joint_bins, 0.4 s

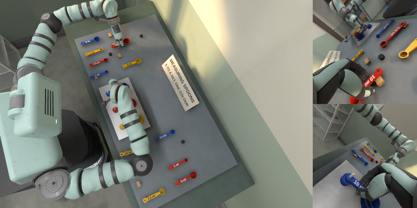R joints 110 40 -65 106 -108 70 165, 483 100 53, -2 3 -100, 6 100 3, 9, tips 12 27 104, 17 48 106, 3 49 105. L joints 80 82 -43 73 -90 106 72, 605 367 31, 0 0 -100, -5 100 0, 25, tips 13 -20 105, 18 -58 105, 3 -58 105. Torso joints 51. Base. Camera 478 -265 898, 19 24 -95, 90 -42 8

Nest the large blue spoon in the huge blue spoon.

128 128 128 128 128 128 128 0 127 117 131 128 136 130 128 131 129 128 128 128 128 128 128 128 46 129 124 128 128 132 128 128 132 128 128 128 128 128
